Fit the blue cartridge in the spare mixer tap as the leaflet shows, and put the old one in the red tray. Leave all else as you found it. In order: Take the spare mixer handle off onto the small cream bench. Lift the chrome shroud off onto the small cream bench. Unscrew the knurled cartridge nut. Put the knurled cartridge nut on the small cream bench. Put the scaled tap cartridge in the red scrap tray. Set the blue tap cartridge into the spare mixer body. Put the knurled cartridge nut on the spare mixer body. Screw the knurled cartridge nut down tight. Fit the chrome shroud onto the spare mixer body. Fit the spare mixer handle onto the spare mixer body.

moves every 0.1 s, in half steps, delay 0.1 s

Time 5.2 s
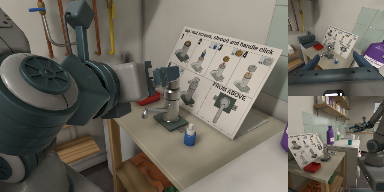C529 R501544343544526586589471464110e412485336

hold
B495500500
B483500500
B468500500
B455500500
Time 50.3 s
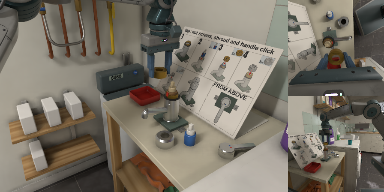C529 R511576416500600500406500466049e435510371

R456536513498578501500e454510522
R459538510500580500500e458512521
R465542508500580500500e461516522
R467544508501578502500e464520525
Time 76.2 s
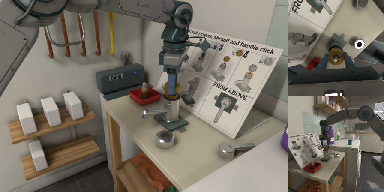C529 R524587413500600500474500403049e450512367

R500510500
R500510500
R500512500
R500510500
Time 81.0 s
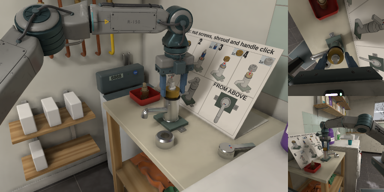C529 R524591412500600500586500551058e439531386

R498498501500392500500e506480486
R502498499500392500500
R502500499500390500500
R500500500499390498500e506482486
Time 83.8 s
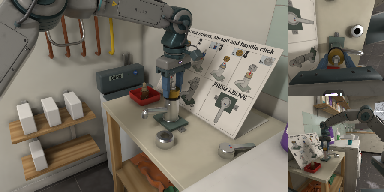C529 R524591413500600500419500442048e448515370

R500500500501606502500
R500500500501606502500
R500500500501606502500e490518522
R500500500501606502500
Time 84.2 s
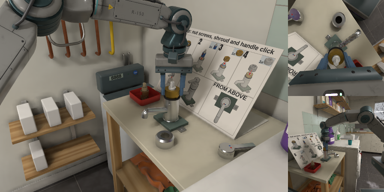C529 R524591413501600500404501527048e444519376

R502500499501606502500
R502500499501606502500e495522518
R502500499501608502500
R502500499501608502500
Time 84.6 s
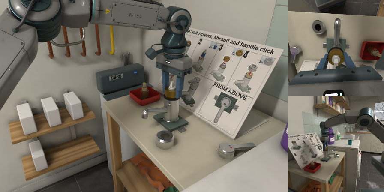C529 R524591413501600499443501582048e442522379

R502500499502606501500e495522518
R503500497502606501500
R503500497502606501500
R503500497502608499500e494520516
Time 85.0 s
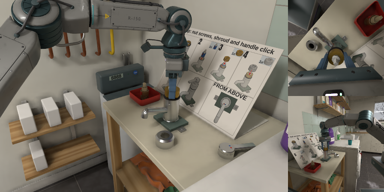C529 R524591413500600499519501598048e441527382

R503500497500608500500
R503500497500606500500
R503500497500606500500e496522514
R503500495500608500500
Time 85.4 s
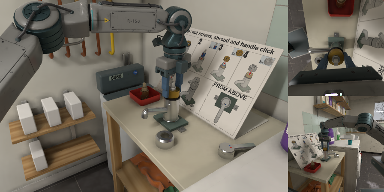C529 R524591413500600500583500556048e440531385

R503500495500608500500
R503500495501606502500e499522511
R503500495501606502500
R503500495501600502500
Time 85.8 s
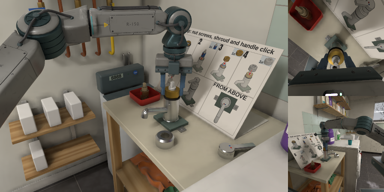C529 R524591413500600500595500470048e439536389

R503498495501564502500
hold
hold
hold
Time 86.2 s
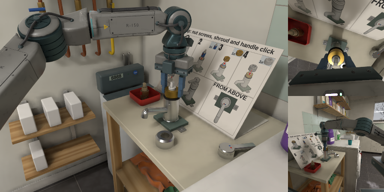C529 R524591413501600500583499445048e438537389

R499500498500500500500
hold
hold
hold
R500500500
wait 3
R500500500500500500510
hold
hold
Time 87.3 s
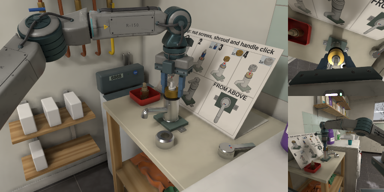C529 R524591413501600500583499445053e438537389

hold
R499500498500490500500
R501498496501452502500
R503498495500412500500e505482490
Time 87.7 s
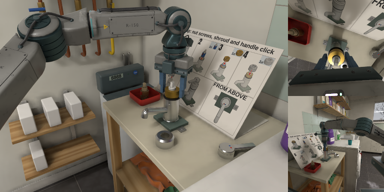C529 R524591413501600500585499447058e438537389

R501498498500396500500
R498500501500394500500e501482489
R500500500500394500500
R500502500499394498500
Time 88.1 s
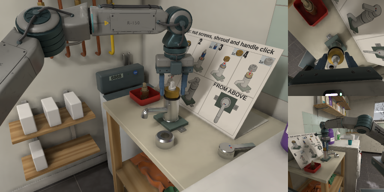C529 R524591413500600500597500524058e440532386

R500500500501394498500e503480489
R499498498500394500500
R500498500500394500500
R500500500500392500500e506480486
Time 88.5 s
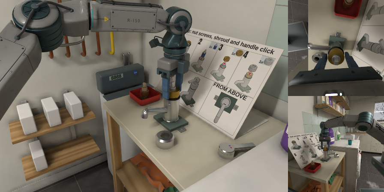C529 R524591413500600500551500586058e441527383

R500500500499392498500
R500500500499394498500
R500498500500394500500e508484485
R500500500500394500500
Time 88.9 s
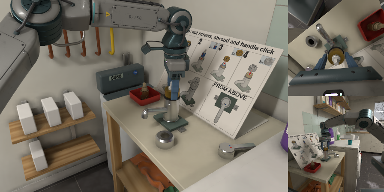C529 R524591413500600500474500596058e442523380

R500500500499394498500
R499498498499394498500
R500498500500394500500e509484483
R500500500500394500500
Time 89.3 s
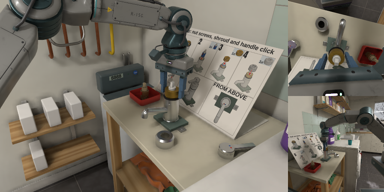C529 R524591413500600500418500557058e444520376

R500500500500394500500
R500500500500394500500e511486482
R500500500499394498500
R498500501499394498500
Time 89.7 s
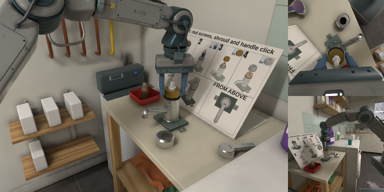C529 R524591413500600500404500472058e447516372

R500498500502394499500e513488480
R500500500500404500500
R500500500500442500500
R500498500500480500500
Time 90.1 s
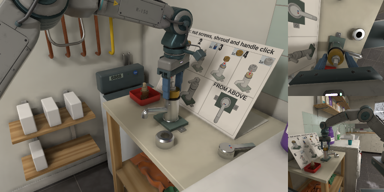C529 R524591413500600500446500416058e450514368

hold
R500500500500500500460
R500500500500500500460
R500500500500500500460
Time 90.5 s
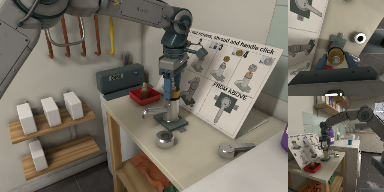C529 R524591413500600500449500414048e450514368

R499500498500500500490
R499500498500510500490
R499500498500550500490
R499500498500588500500
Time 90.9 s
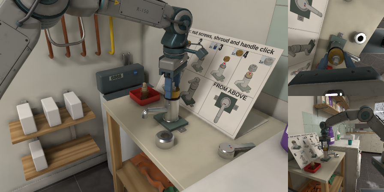C529 R524591413500600500443500418048e449514369

R499500498500604500500e484514524
R499500498501606502500
R499500498501608502500
R499500498501608502500e486518523
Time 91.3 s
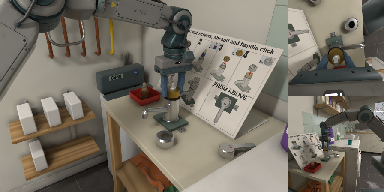C529 R524591413500600500402500479048e446517373

R499500498499608502500
R499500498499606502500
R499500498499606502500
R501500498501606502500e492522521
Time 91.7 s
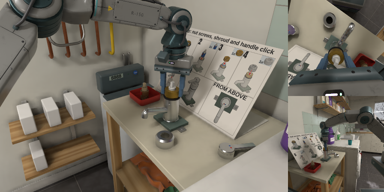C529 R524591413501600500417500555048e443520377

R501500498501606502500
R501500498501608502500
R501500498501608502500
R501500498501606502500e493524519
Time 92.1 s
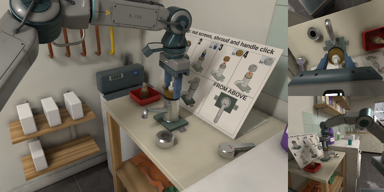C529 R524591413501600500471500596048e442524380

R501500498501606502500
R501500498501606502500
R503500497501606502500e496522514
R503500497501608502500
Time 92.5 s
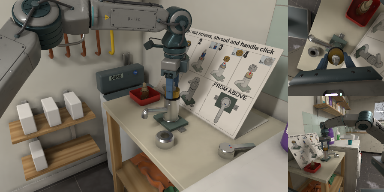C529 R524591413500600500548500588048e440528384

R503500497500608500500
R503500497500606500500e495522512
R503500497500606500500
R503500497500608500500
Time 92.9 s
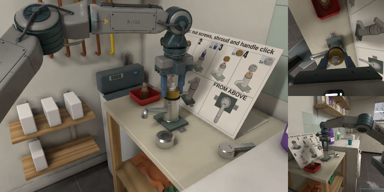C529 R524591413500600500596500527048e439532386

R503500497501608502500e500522513
R503500497501596502500
R503500497499558502500
hold
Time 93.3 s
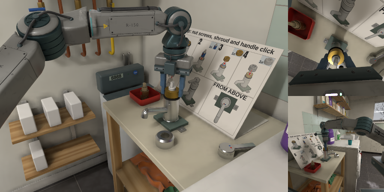C529 R524591413500600501588500453048e438537389

R501500498
hold
R501500498500500500510
hold
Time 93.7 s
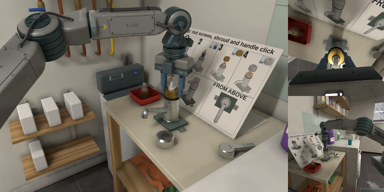C529 R524591413500600500584500445048e438537389

hold
hold
R500500500501490502500
R500500500500452500500
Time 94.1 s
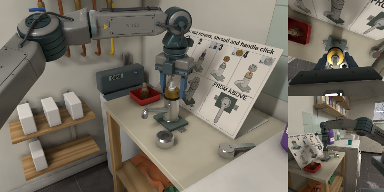C529 R524591413500600500584500446058e438537389

R502500499500416500500e502488491
R498500501500398500500
R500500500499396498500e502484491
R500498500499396498500
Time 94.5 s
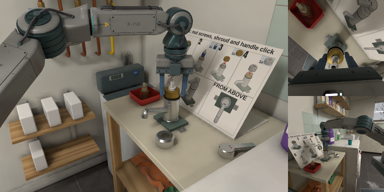C529 R524591413500600500599500514058e439533387

R500500500500396500500
R500500500500396500500e505482488
R499500498500396500500
R498500501499396498500
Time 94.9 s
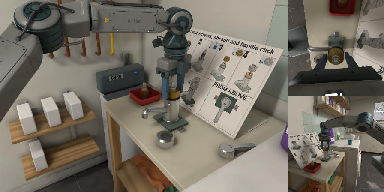C529 R524591413500600500568500573058e440530385

R500498500499396498500e504480486
R500498500500396500500
R500500500500396500500e509482487
R502500499500396500500
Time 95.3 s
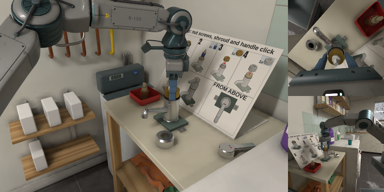C529 R524591413500600500488500599058e442525381

R498500501500396500500
R500500500500396500500e506482484
R499498498501398498500
R500500500499398498500
